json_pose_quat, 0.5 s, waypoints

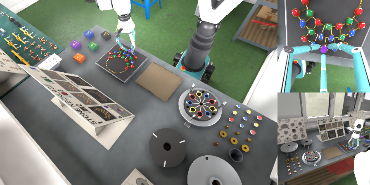R 414 -335 39, 0 0 -100, -47 -88 0, 26, tips 0 -19 200, 17 10 200, -17 10 200. Base. Camera 898 60 668, -37 -29 -88, -51 86 -7
{"arm": {"position": [0.414, -0.335, 0.039], "rotation": [0.001, -0.971, 0.241, 0.002], "gripper": 0.026, "thumb": [0.000, -0.019, 0.200], "index": [0.017, 0.010, 0.200], "middle": [-0.017, 0.010, 0.200]}, "base": [0.000, 0.000, 0.000]}

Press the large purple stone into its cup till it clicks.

{"arm": {"position": [0.415, -0.335, 0.049], "rotation": [0.001, -0.972, 0.235, 0.002], "thumb": [0.000, -0.020, 0.200], "index": [0.016, 0.010, 0.199]}}
